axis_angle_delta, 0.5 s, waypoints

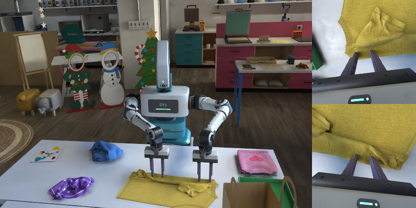R 579 23 781, 0 0 -100, 0 -100 0, 45. L 598 283 784, 0 0 -100, -1 -100 0, 45. Base. Camera 1930 280 1725, -92 -17 -35, -17 99 -4

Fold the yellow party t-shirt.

right position: 0.0 0.0 -0.3
left position: 0.0 0.0 -0.4
base: 0.0 0.0 0.0
